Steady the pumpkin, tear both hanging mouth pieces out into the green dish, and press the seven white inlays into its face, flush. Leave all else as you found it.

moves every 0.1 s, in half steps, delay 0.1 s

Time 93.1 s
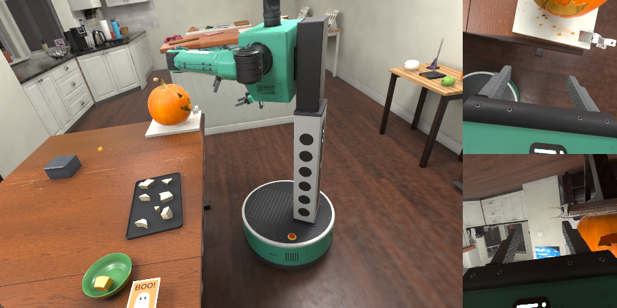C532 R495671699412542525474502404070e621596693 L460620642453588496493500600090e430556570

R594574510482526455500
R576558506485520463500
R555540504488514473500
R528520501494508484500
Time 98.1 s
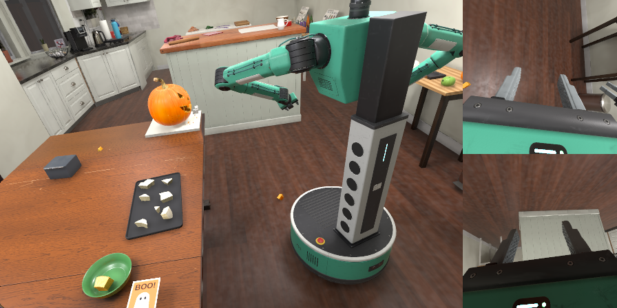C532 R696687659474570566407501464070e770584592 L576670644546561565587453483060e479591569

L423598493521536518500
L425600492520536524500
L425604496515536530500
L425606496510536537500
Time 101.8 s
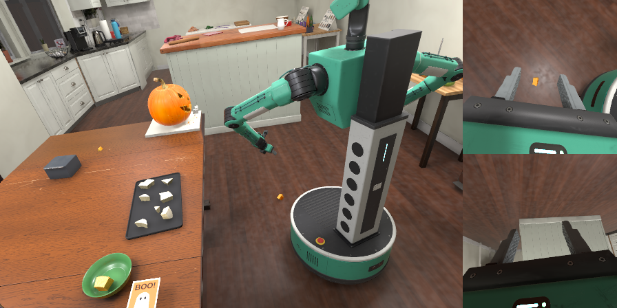C532 R696719659475570566407501464070e770616591 L544749644547577544569500428060e486636568

R499540497e499544502 L498540499e501544498
R499542497e500544500 L500542500e502544501
R501538498e499542502 L501538498e499540502
R501540498e499544502 L501540498e500544500
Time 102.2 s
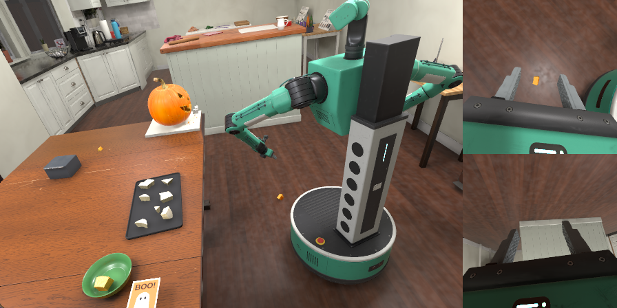C532 R696728659475570566407501464070e770625591 L544758644547577544569500428060e486645568

R500540500e499542502 L498540499e500544500
R498540499e500544500 L500542500e502544501
R501538498e499542502 L500540500e502542501
R499540497e500542500 L501540498e500544500
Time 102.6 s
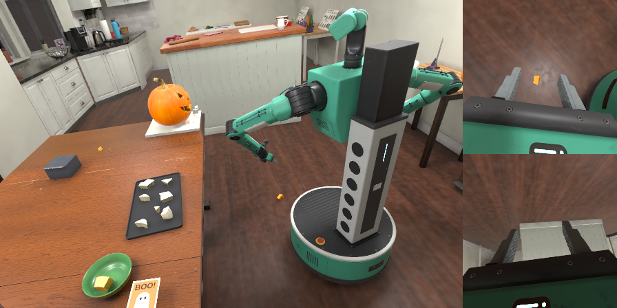C532 R696737659475570566407501463070e770634591 L544767644547577544569500428060e486654568

R501542498e500544500 L499542497e500544500
R501540498e499542502 L501540498e499542502
R500532500e502534505 L500532500e497534503
R498522499e501524507 L500522500e496524505
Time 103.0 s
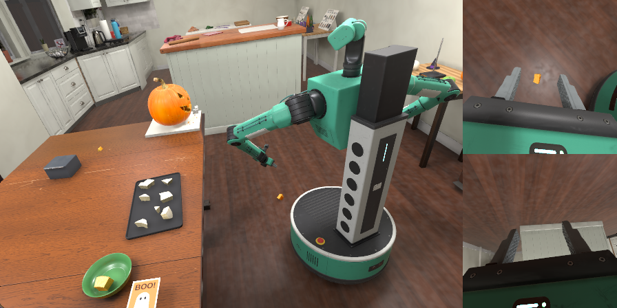C532 R697746659475570566407501464070e770643591 L544776644547577544569500428060e486663568

R499512497 L500512500e497516501
Le500508500
hold
hold
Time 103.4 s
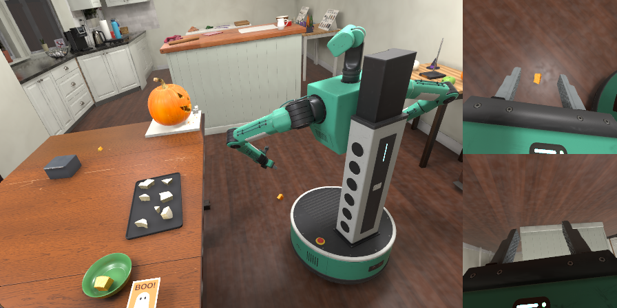C532 R696749659475570566407501464070e771646592 L544779644547577544569500428060e485666568

hold
R500502500 L499504497
R500510500e499514497 L499510497e502512501
R500518500e500524500 L500520500e502522501
R499528497e500532500 L500528500e501532503
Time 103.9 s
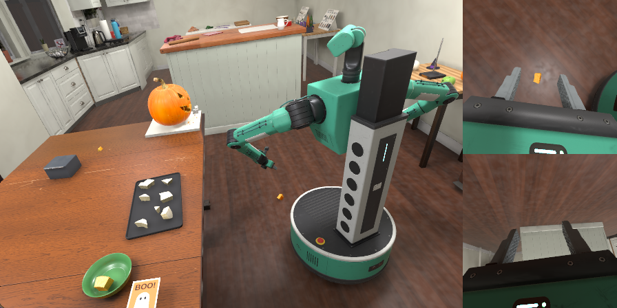C532 R697751659475570566407501464070e770649592 L544781644547577544569500428060e485669568

R499536497e500538500 L501538498e500540500
R499544497e498548499 L500544500e503548499
R500552500e498556495 L500552500e506556496
R500550500e498554495 L500550500e506554496
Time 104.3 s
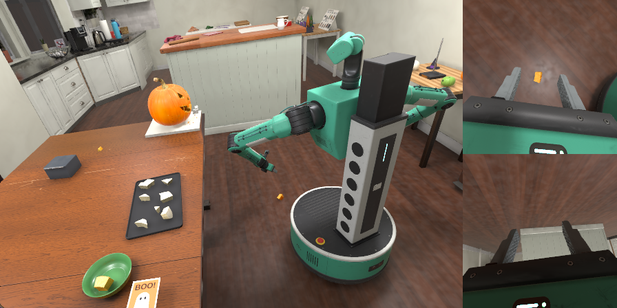C532 R696758659475571566407501464070e770656591 L544789644547577544569500428060e485675568

R501544498e499546497 L501544498e503548499
R501538498e499540502 L500538500e500540500
R501540498e500542500 L498540499e500544500
R500540500e500544500 L498542499e500544500
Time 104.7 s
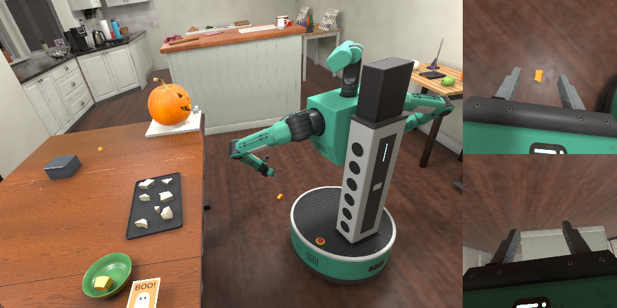C532 R696770659474570566407501463070e770669591 L544800644547577544569500428060e486688568

R501542498e500544500 L501544498e500546500
R500544500e499546502 L501544498e502546501
R500540500e499542502 L500540500e500544500
R500540500e500544500 L500540500e500544500
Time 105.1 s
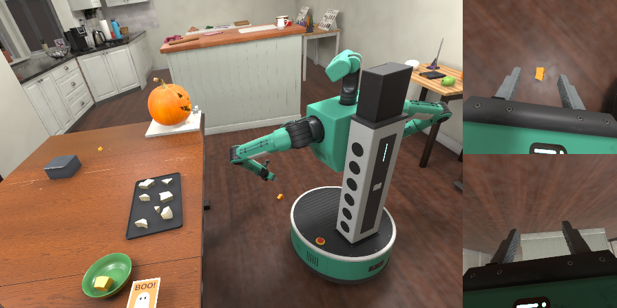C532 R697778659474570566407501463070e770676591 L544808644547577544569500428060e486695568

R501542498e500546500 L501544498e502546501
R499540497e499544502 L500542500e500544500
R499540497e499542502 L500540500e500544500
R500542500e500544500 L500540500e500544500
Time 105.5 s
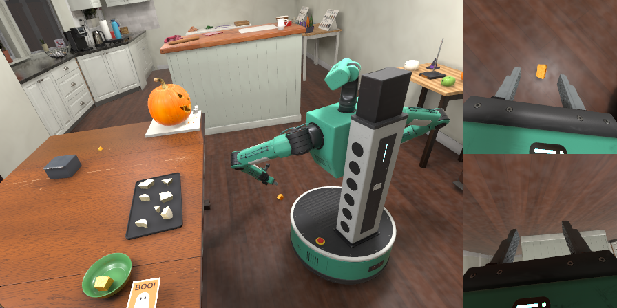C532 R696787659475570566407501464070e770685591 L544817644547577544569500428060e486704568

R500542500e500544500 L500542500e500544500
R500542500e500544500 L498544499e500546500
R501542498e500544500 L500542500e500544500
R501544498e500546500 L501544498e502546501
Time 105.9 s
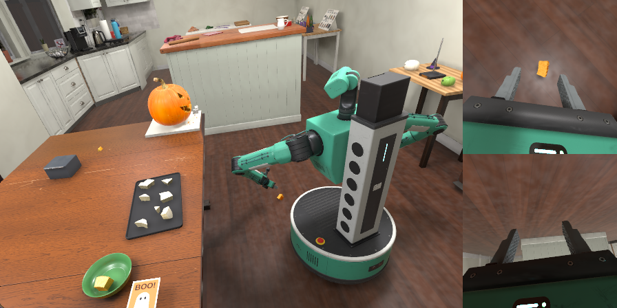C532 R696798659474570566407501463070e770697591 L544828644547577544569500428060e486716568

R500542500e500544500 L501542498e502544501
R500538500e499540502 L500538500e500542500
R500536500e501540503 L500538500e500540500
R500532500e500534504 L500532500e497536503
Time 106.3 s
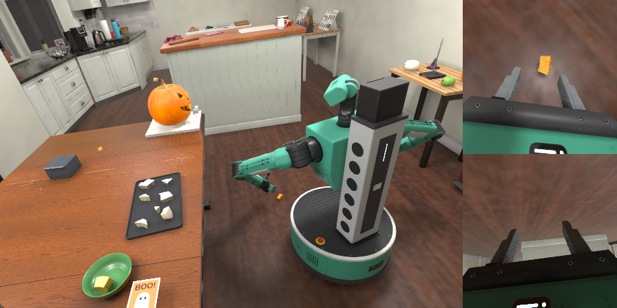C532 R696807659474570566407501464070e770705591 L544837644547577544569500428060e486725568

R501524498e502526505 L500524500e496526505
R499514497e500518504 L500514500e497518503
R498506499 L498506499e500510500
Le503504499
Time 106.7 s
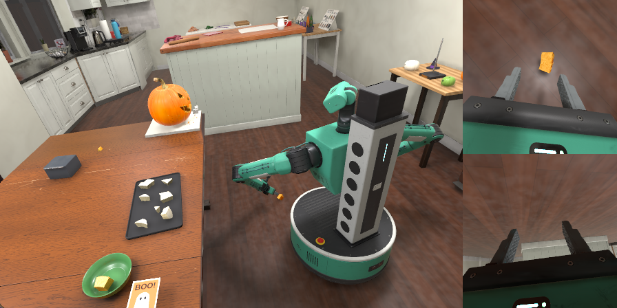C532 R696812659475570566407501464070e771709592 L544842644547577544569500428060e485729568

L500500500
hold
hold
L516512503496502494494
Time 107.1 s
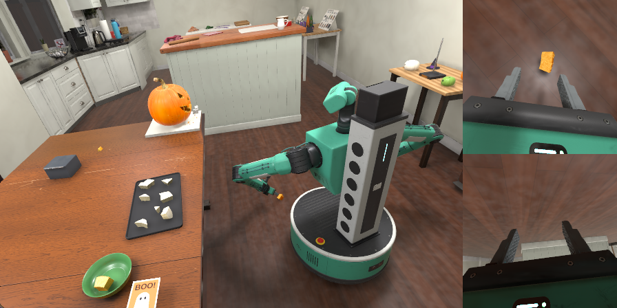C532 R696812659475570566407501464070e770709592 L544842644547577544569500428060e485729569

L535528509492506488500
L547550518488506486500
L548562525487502490500
L545566526490500493500
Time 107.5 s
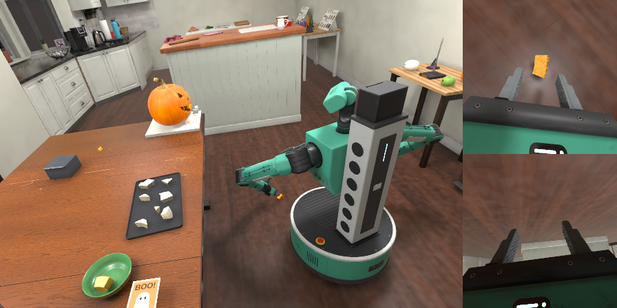C532 R696812659475570566407501464070e770709591 L550848646553576538566491426054e492737569

L536558522
L525544517
L519528512
L513520510
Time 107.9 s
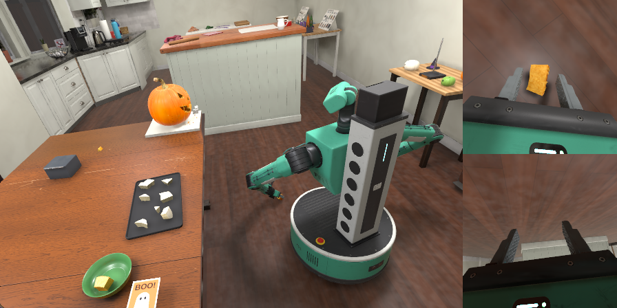C532 R696812659475571566407501464070e770709592 L558860651555576535566486426054e507749573

L510518507
L507510505
hold
hold
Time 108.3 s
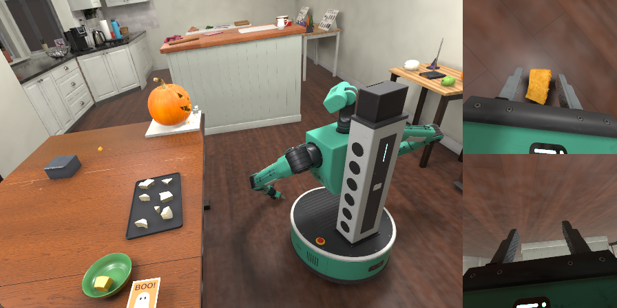C532 R696812659474570566407501463070e770709592 L560863652555576535566486426054e511752574

L502502501500500500497
hold
L504502502499500497497
hold
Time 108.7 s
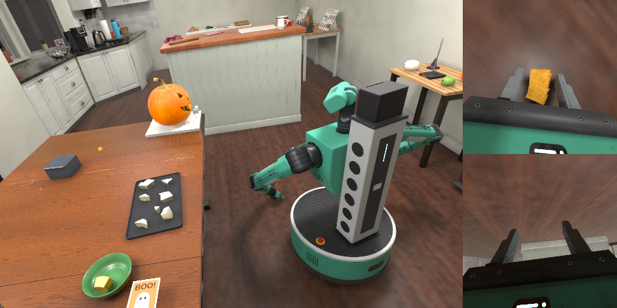C532 R696812659475570566407501464070e770710591 L560864652554576535566487426048e511752574

L504500500500502500497
L504500500500502500500
L503500499499500497497
L502500501499500497500
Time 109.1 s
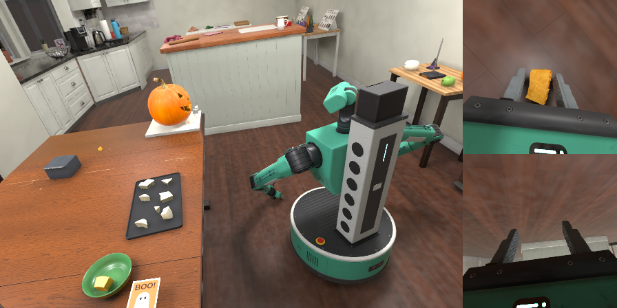C532 R696812659475570566407501464070e770710591 L560864652555576535566486426042e512752574

L502500501500500500497
hold
L503500499500502500497
hold
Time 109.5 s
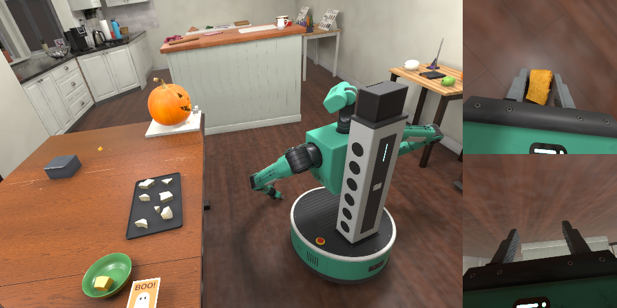C532 R696812659475570566407501464070e770709591 L560864652555576535566487426036e512752574

L502500501501500498497
hold
L500498500500500500497
hold
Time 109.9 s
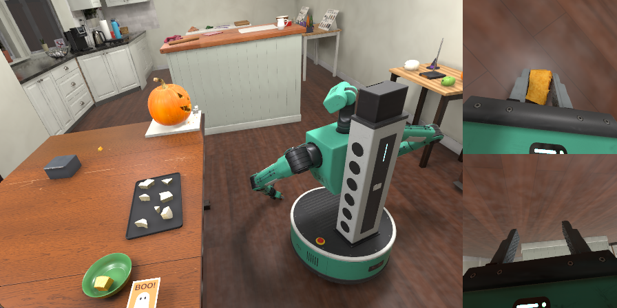C532 R696812659475570566407501464070e770709591 L560864652555576535566486426031e512752574

L500498500500500500497
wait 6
L499498502
hold
hold
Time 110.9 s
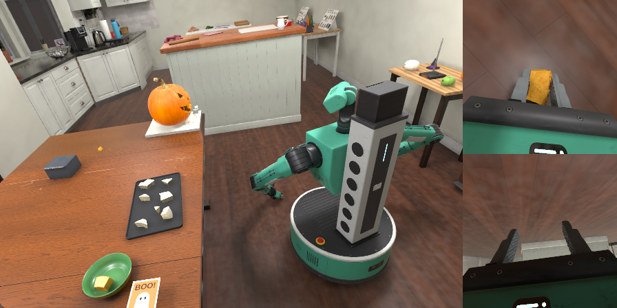C532 R696812659475570566407501464070e770709591 L560864653555576535566486426031e512752574

hold
L501484498
L499470497
L493454497
L486444492
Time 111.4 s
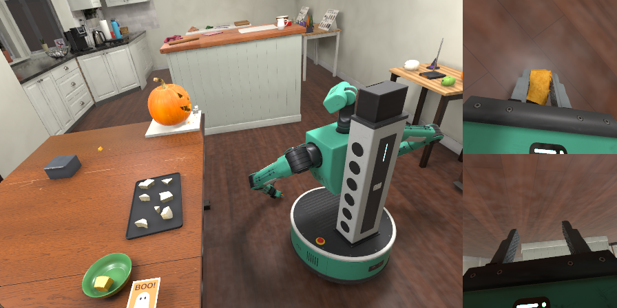C532 R696812659474570566407501464070e770709591 L560860652555576535566486426031e506748575

L479420489e430428507
L477402482e423408508
L486388477
L499386471
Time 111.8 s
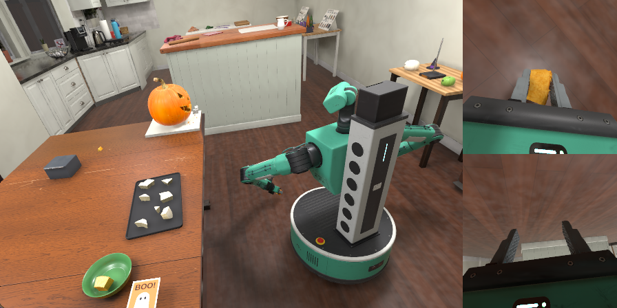C532 R696812659475570566407501464070e770710591 L556845650555576536566487426031e495735576

L508392471
L512402472
L509424478
L508448486
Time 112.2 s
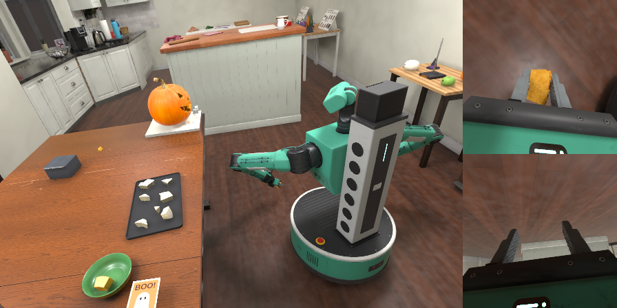C532 R696812659475570566407501464070e770710591 L557823644555576536567487427031e484711579

L506474492
hold
hold
L500498500
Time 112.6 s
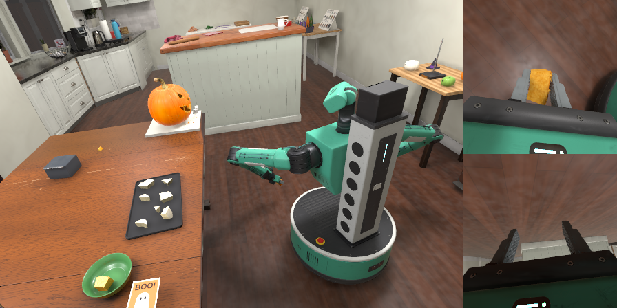C532 R696812659475570566407501464070e770710591 L558816642555576535566486426031e483704581

hold
R500492500 L500492500
R500484500e499486502 L500484500e500488500
R501474498e500476500 L500474500e502478501
R501466498e499468497 L500466500e502470501
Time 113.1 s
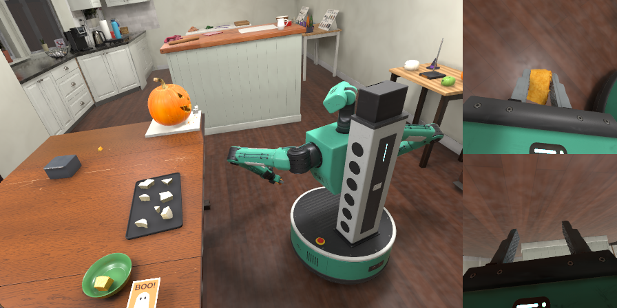C532 R696810659475570566407501464070e770706592 L558814642555576535566486426031e482701581

R501458498e500462500 L500460500e500462500
R500450500e500452504 L500450500e499454502
R500444500e501446507 L499446497e499448502
R500446500e500450504 L498448499e499450502
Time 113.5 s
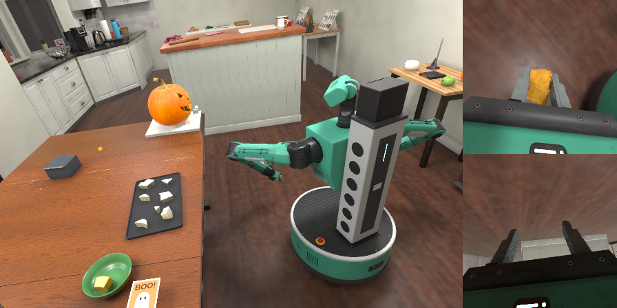C532 R696802659474570566407501464070e771699592 L558806642555576535566486426031e482694581

R501454498e499458502 L500454500e500458500
R501458498e500460500 L500456500e500460500
R500458500e500462500 L500458500e500462500
R498460499e500464500 L499462497e500466500
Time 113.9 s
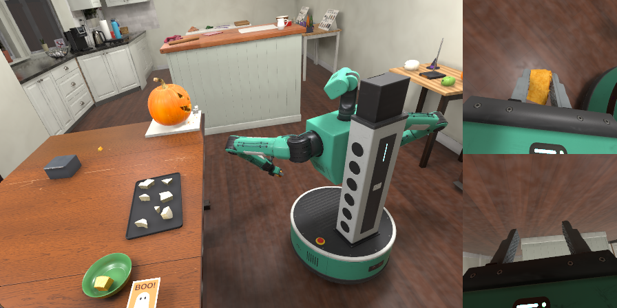C532 R697791659475570566407501463070e771687593 L558795642555576535566486426031e482682581

R499460497e500464500 L501462498e500464500
R501464498e498466499 L500464500e501468498
R500460500e498464499 L500460500e501464498
R500454500e500458500 L498454499e500458500
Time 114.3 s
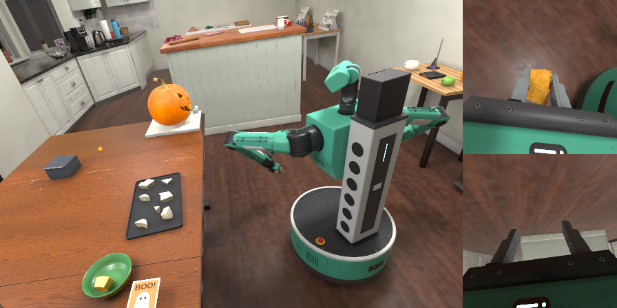C532 R697784659475571566407501464070e771681593 L558788642555576535566486426031e482676581

R501456498e500458500 L498456499e500458500
R501456498e500458500 L501456498e500460500
R498458499e500462500 L501458498e500462500
R499460497e500464500 L500460500e500464500
